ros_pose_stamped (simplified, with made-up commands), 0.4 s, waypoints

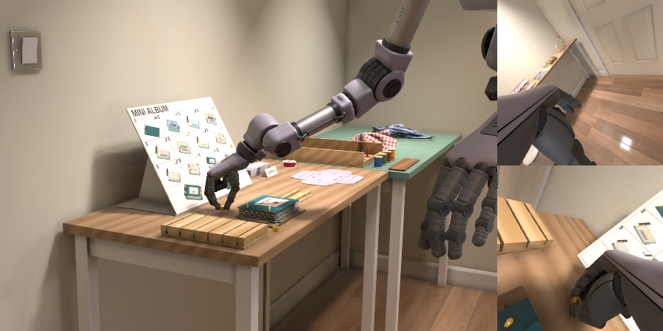R 402 -559 24, 2 -3 -100, 88 -48 4, 8, tips 14 33 124, 21 56 125, 5 56 125, -12 41 58, -27 38 53. L 592 425 239, 0 0 -100, -100 0 0, 96, tips 15 12 123, 26 -105 124, 5 -106 125, -16 -106 122, -40 -102 103. Base. Camera 1124 891 439, -47 -86 -19, -88 48 1
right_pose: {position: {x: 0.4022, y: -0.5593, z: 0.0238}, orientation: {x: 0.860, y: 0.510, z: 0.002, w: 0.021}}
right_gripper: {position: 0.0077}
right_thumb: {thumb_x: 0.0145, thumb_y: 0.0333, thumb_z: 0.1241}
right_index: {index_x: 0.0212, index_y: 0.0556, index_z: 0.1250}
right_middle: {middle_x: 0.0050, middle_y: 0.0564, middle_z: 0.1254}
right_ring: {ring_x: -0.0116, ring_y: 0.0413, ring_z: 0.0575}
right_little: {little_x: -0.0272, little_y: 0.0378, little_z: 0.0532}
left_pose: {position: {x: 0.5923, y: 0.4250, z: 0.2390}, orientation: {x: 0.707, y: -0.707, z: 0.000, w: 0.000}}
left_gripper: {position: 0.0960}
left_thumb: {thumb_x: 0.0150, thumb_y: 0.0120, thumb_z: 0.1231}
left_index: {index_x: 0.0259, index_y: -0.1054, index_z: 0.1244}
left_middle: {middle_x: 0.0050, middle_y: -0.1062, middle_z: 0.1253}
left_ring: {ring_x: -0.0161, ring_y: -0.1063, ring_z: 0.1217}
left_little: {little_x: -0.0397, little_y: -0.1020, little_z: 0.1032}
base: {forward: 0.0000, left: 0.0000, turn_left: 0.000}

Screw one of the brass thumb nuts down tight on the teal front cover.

right_pose: {position: {x: 0.3987, y: -0.5339, z: 0.0514}, orientation: {x: 0.717, y: 0.689, z: -0.107, w: -0.008}}
right_gripper: {position: 0.0000}
right_thumb: {thumb_x: 0.0155, thumb_y: 0.0430, thumb_z: 0.1211}
right_index: {index_x: 0.0211, index_y: 0.0513, index_z: 0.1234}
right_middle: {middle_x: 0.0050, middle_y: 0.0523, middle_z: 0.1237}
right_ring: {ring_x: -0.0115, ring_y: 0.0419, ring_z: 0.0562}
right_little: {little_x: -0.0271, little_y: 0.0386, little_z: 0.0519}
left_pose: {position: {x: 0.5930, y: 0.4249, z: 0.2392}, orientation: {x: 0.707, y: -0.707, z: 0.000, w: 0.000}}
base: {forward: -0.0001, left: -0.0003, turn_left: 0.000}
